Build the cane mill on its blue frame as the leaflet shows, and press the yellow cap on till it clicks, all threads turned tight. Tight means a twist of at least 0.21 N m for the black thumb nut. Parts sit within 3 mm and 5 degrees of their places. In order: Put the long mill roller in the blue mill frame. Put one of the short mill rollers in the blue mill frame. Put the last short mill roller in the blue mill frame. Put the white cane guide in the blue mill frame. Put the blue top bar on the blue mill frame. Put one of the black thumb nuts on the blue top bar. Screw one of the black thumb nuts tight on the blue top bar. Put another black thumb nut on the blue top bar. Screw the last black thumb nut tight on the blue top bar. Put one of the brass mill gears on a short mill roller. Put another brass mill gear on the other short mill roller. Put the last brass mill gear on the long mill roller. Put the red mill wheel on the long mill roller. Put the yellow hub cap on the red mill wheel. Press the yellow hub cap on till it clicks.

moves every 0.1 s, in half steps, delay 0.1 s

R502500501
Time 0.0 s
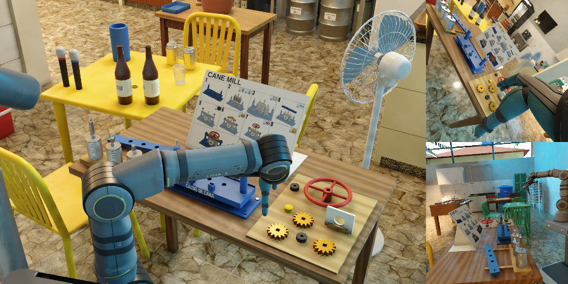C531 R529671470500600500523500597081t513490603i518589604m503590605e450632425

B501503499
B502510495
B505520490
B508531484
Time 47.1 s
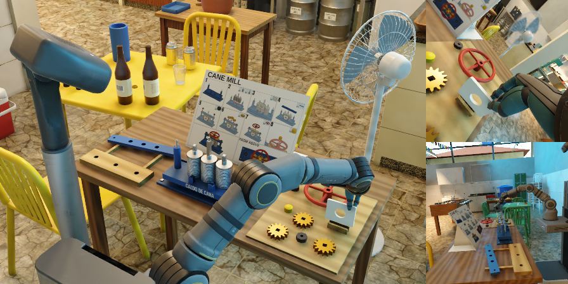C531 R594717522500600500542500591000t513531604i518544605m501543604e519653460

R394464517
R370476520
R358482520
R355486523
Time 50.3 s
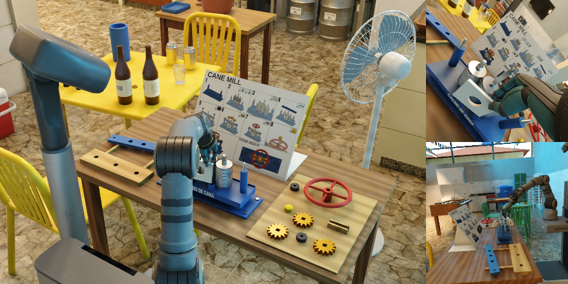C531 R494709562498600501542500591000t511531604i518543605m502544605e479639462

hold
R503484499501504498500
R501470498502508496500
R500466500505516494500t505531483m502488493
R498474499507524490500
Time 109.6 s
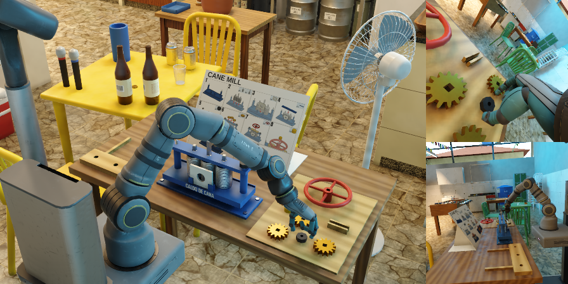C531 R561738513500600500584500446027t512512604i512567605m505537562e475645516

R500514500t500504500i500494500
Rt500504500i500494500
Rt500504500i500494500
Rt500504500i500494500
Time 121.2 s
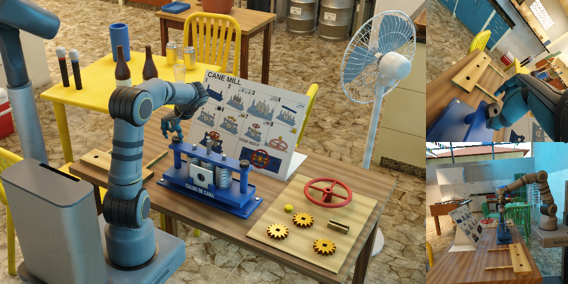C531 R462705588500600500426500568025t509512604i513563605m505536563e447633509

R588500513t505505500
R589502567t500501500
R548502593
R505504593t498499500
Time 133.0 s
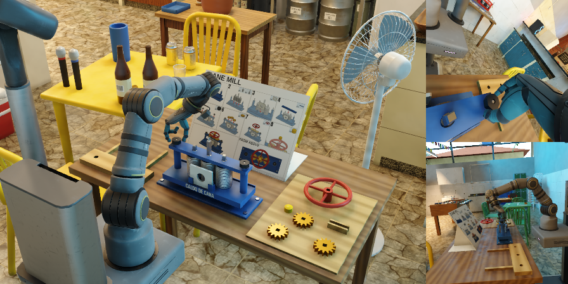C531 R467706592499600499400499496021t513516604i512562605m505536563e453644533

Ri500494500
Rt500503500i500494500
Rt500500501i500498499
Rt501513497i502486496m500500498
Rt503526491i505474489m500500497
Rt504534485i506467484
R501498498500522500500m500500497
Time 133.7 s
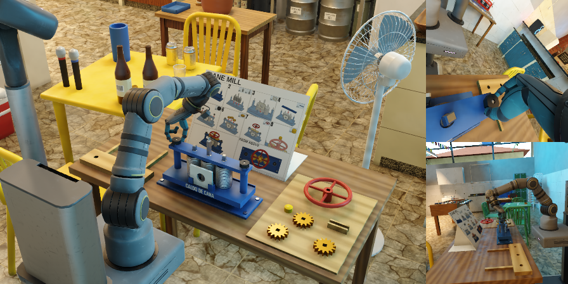C531 R467706592499600499400499496013t513521604i512557605m506536560e452644533

R500498500498562499500t504533485i507466483m500500497e482474461
R500498500498602499500
R500498500498628499500m500500497
R502498501501638498500
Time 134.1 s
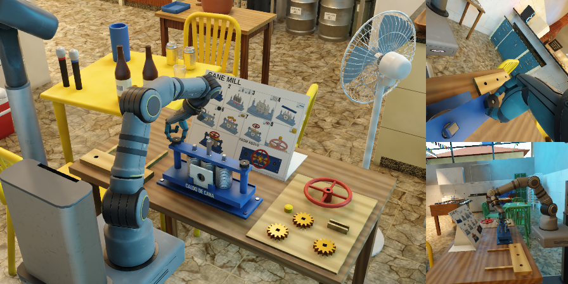C531 R467706592500600499404500529013t509520604i513556605m506536557e449639525

R504498500501642498500t509535485i505468484m500500497
R504498500501626498500
R506498501502598501500t515534485m500500498
R508498502502572501500t519534485m500501498
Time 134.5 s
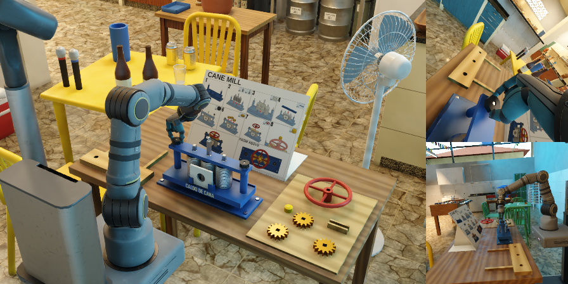C531 R467706592500600498448501585011t500522603i516554605m506536554e446633508

R508498502501556498500
R503500499500496500500t523534485i503470484m500501499
R503500499
Rt525534484
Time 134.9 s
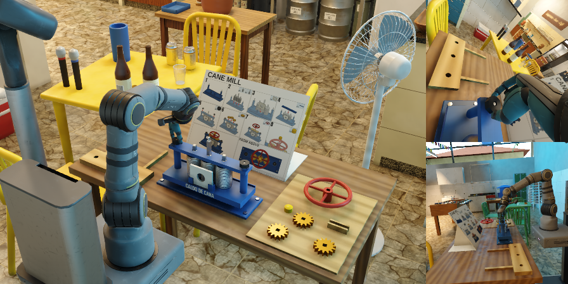C531 R466706592498600499466500594011t499522602i516553605m506538553e445633505

hold
Rt525536484i504471485
Rt519533487i503474488
Rt510514497i500488496
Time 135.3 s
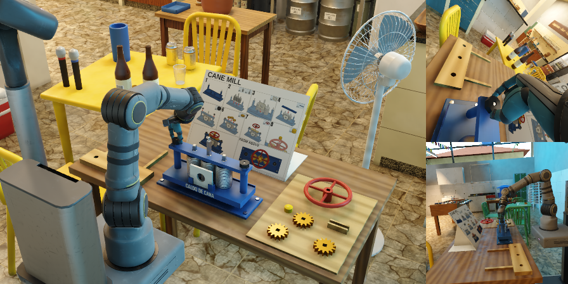C531 R466706592498600499458500591012t501521603i515554605m506538553e445633506

Rt500500499i501500500
R504500500500500500500t501499500i501501500
Rt501498500i501502500
Rt501498500i500502500
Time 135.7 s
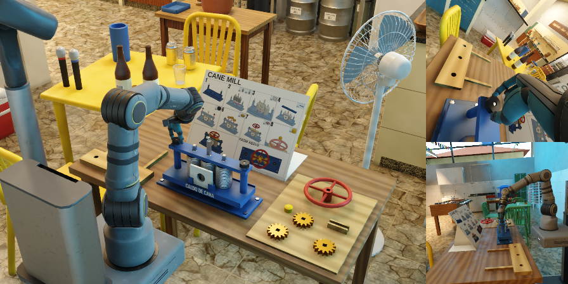C531 R467706592498600499458500591015t500519602i516556605m506538553e445633506

Rt502496500i500504500
R502496501t507490501i499511500m500499504
R502492501500502500500t509487502i498520500m500498506
R500478500t509485502i498520500m500499507
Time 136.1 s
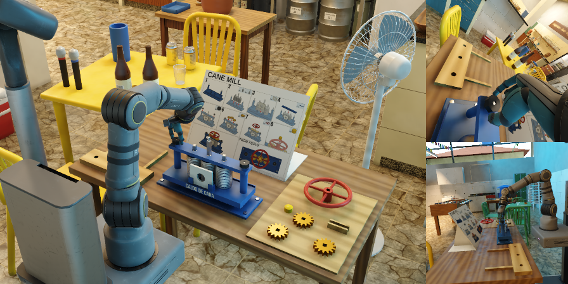C531 R467706592498600499459500591028t506511603i515567606m506536556e445633506

R503464499t506484501i498518500m500500505
R519452490498506499500t504485499i499514498m500501504
R539448478500512500500t502490499i499507499
R571450460500522500500
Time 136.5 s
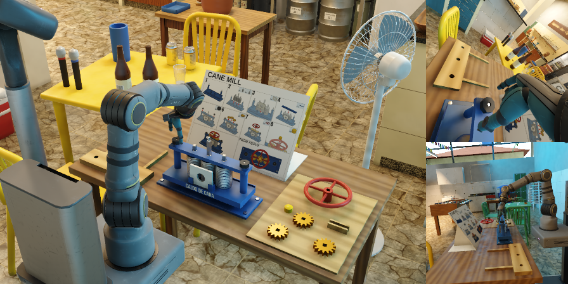C531 R469700591499600499461500592056t512493604i513587604m506537561e445632503

R597452445500530500500t501498500
R616456434500536500500
R623458429498538499500
R624464427498538499500
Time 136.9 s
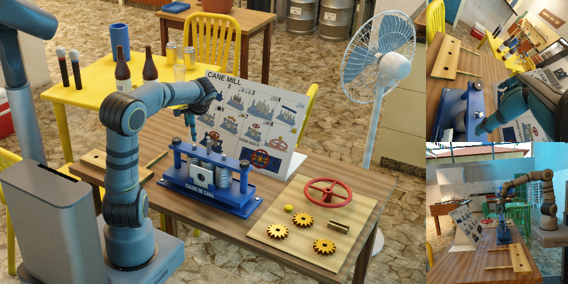C531 R485693582498600500478500597058t513491604i513587605m506537562e446632497

R627470427498538499500
R627482427499540497500
R629496426499540497500
R629510428501540498500
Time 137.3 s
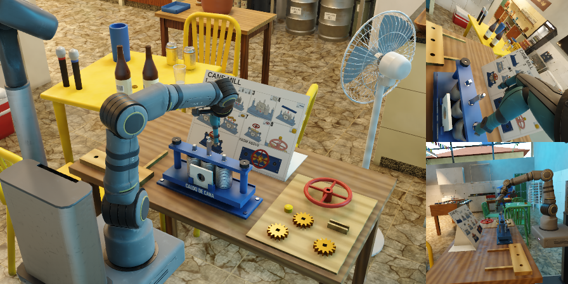C531 R504689570499600500499500600058t513491604i513587605m506537562e447632496

R627524427500538500500
R623538429500538500500
R620552430498538499500
R617564433499536497500
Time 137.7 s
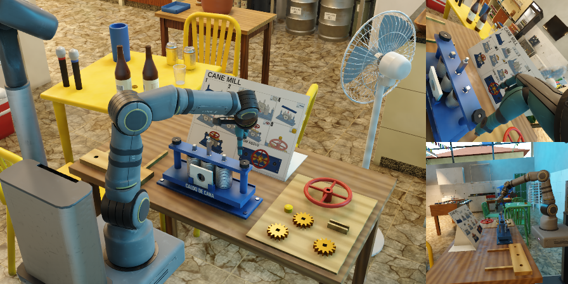C531 R524694558498600500520500598058t513491604i513587605m506537562e451633503

R613572435499536497500
R610580438499534497500
R606586440499532497500e568538565
R603590441499532497500
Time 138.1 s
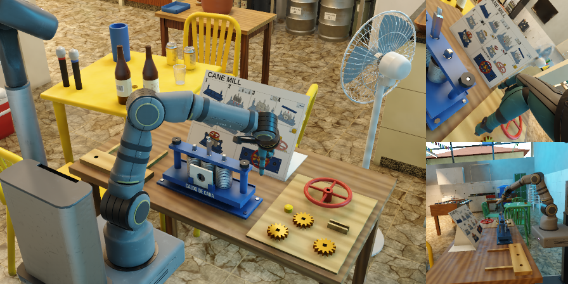C531 R541706548499600500538500593058t513491604i513587605m506537562e460637513

R601594440501532498500
R598594443501530498500
R592594445500530500500
R582588453500526500500
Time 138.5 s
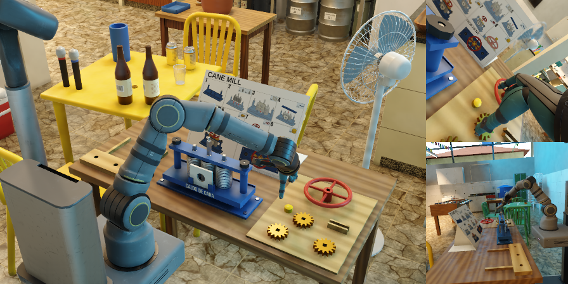C531 R556721539499600500553500585058t513491604i513587605m506537562e473645520

R568580461498522499500
R546566472501514498500
R529552484501508498500
R514534491501504498500
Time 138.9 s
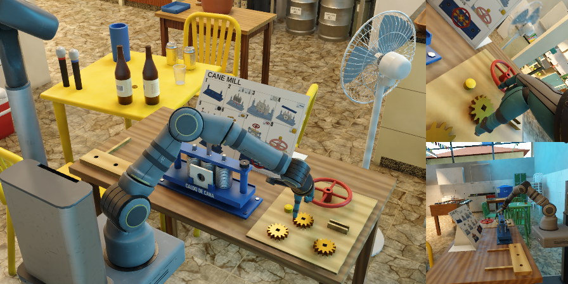C531 R565732533500600500561500579058t513491604i513587605m506537562e482653521

hold
R503506499
hold
hold
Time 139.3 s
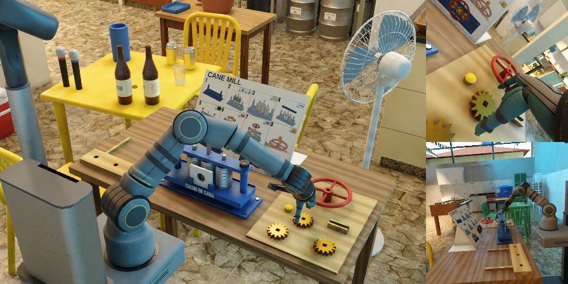C531 R566734533500600500561500579058t513491604i513587605m506537562e483654521

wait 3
R499500502
hold
hold
R499498502m500500501
Ri501501500m499500507
Rt500499500i503501500m498507525
Rt500498500i504502500m498531540
R500500500i504502500m498550535
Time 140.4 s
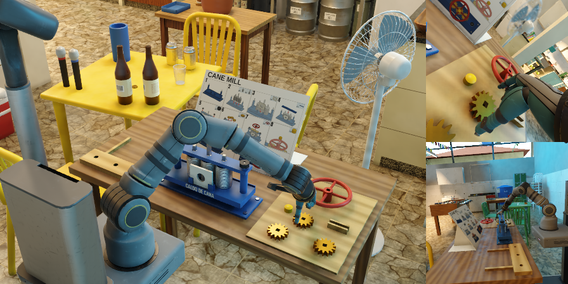C531 R566734533500600500561500579059t513491604i515588605m505538578e483653521

Rm500540520
Rm501525503
Rm501512499
Rm500508499
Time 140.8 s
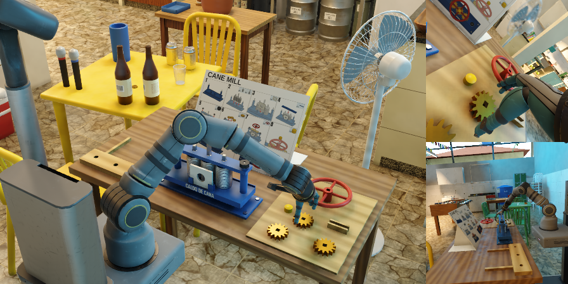C531 R566734533500600500561500579081t513490603i518589604m504583606e483653521

hold
hold
hold
R500512500t500507501i500495501m500497500
R500526500500502500500t500509501i500492501m500495500
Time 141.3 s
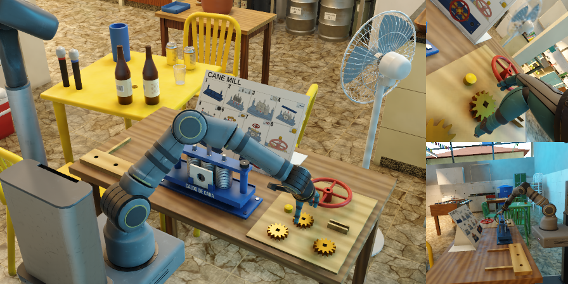C531 R566735533500600500561500579081t513491604i518588604m504589605e483653521

R500536500t500509501i500492501m500494500
R500538500t500506500i500494500m500494500
R500526500t500506500i500495500m500495500
Rt500506500i500495500m500495500
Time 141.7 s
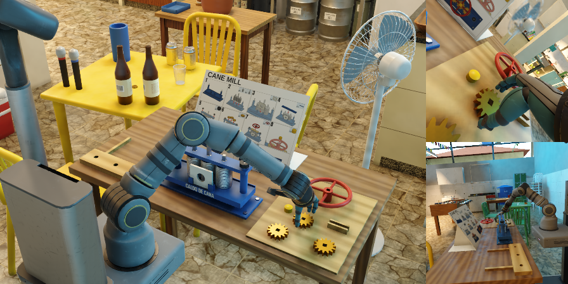C531 R566740533500600500562500579067t513501604i518579605m504582605e485655521

Rt500506500i500495500m500495500
Rt500506500i500495500m500495500
Rt500506500i500495500m500495500
Rt499500500i500495500m500495500
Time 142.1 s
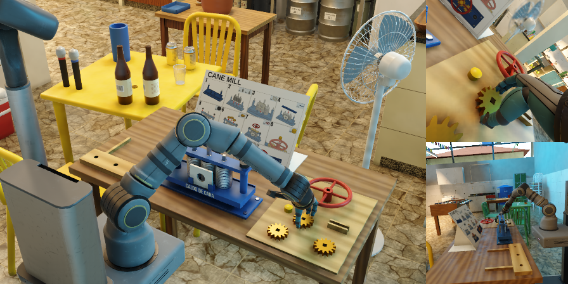C531 R566741533500600500562500579055t513507604i518573605m504576605e485656521

Rt500499500i500495500m500495500
Ri501500500m500495500
Ri500501500m500495500
Rm500495500
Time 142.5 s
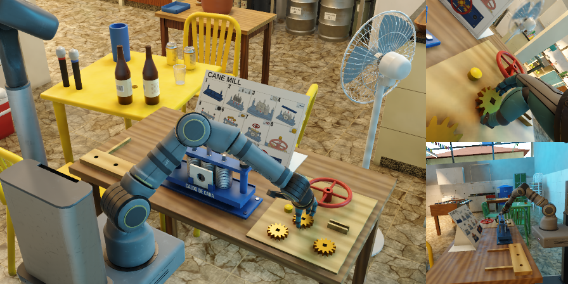C531 R566741533500600500562500579052t512506604i518571605m504570605e485656521

Rm500495500
Rm500495500
Rt500505500i500497500m500499500
Rt501514500i500492500m500498500
Rt501521498i500488499m500496499
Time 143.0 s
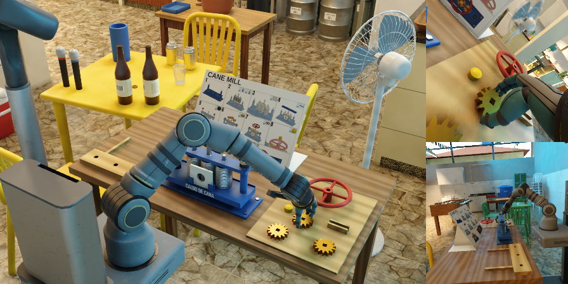C531 R566741533500600500562500579050t513506604i518571605m504568605e485656521

Rt501520498i500489499m500494499
R497492505t501520497i500487498m500492498e493498510
R491476513m500490498
R479460532500498500500t501520497i500487498
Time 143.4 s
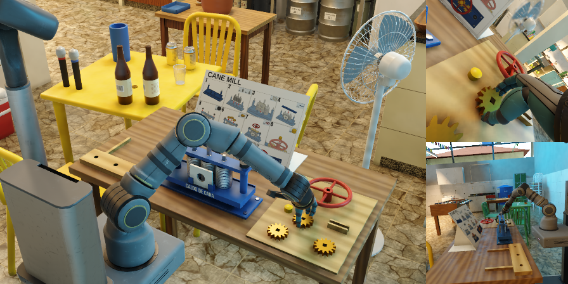C531 R566741533500600500562500579045t513510605i518568605m504568605e484655522

R463444553500496500500
R447438576500494500500
R434438592499492502500
R426440601499490502500
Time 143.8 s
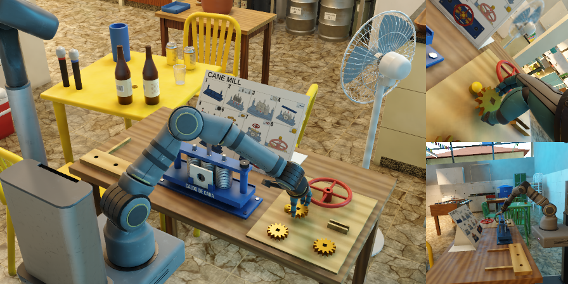C531 R560733541500600500560500580045t513510605i518567605m504567605e476649524

R424444607500490500500
R423446608500490500500
R423446608500492500500e434474506
R423446608500492500500e437480508
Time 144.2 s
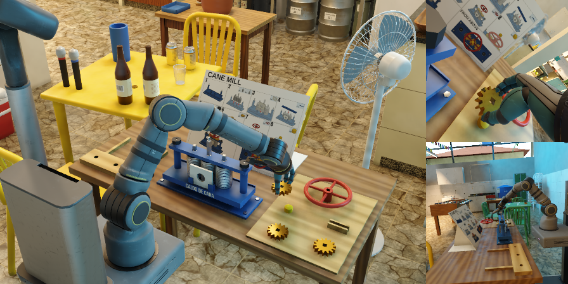C531 R548724558500600500556500583045t513510605i518567605m504567605e465643525

R421446607500492500500
R417446606500490500500
R415444602502490501500
R410444597502490501500
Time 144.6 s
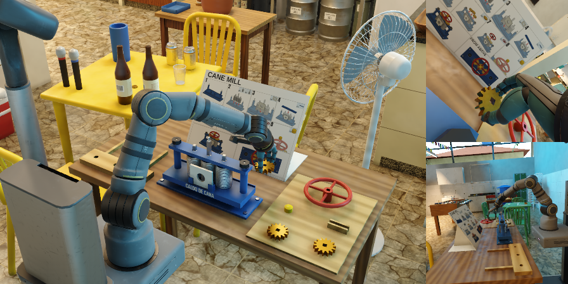C531 R536716575500600499552500585045t513510605i518567605m504567605e456641525

R405444590502490501500
R397444579500490500500
R389444566499490502500
R379444540500490500500
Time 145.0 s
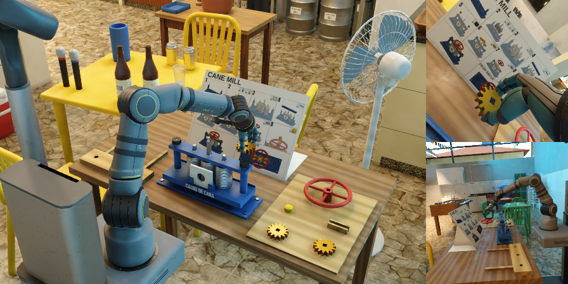C531 R521707590500600500547500588045t513510605i518567605m504567605e448638523

R375448511
R375456479499494502500
R383470456501494503500
R395482447
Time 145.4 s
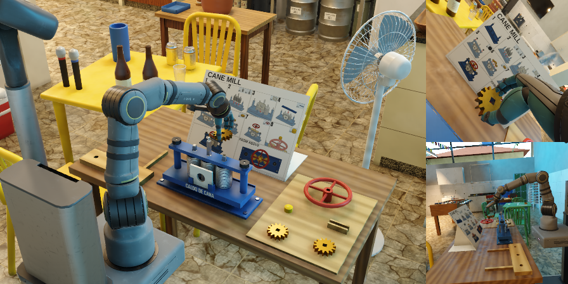C531 R501699592500600500544500590045t513510605i518567605m504567605e445633505

R408492447501494503500
R425498454500496500500
R447506468
R466512478
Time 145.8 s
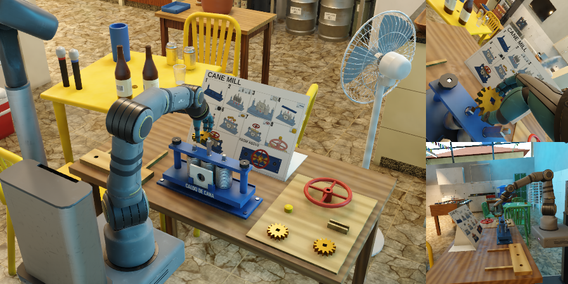C531 R487698584499600500541500591045t513510605i518567605m504567605e451633487

R483512489
hold
hold
hold
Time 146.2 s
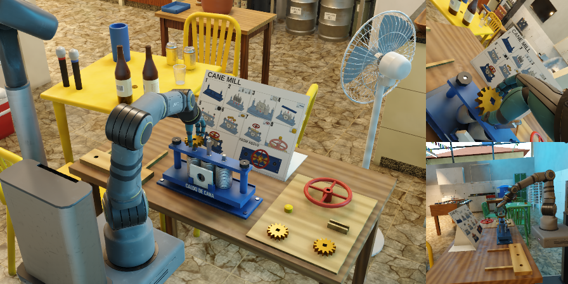C531 R483700582500600500541500591044t513510605i518567605m504567605e451633486

hold
hold
hold
R504498500
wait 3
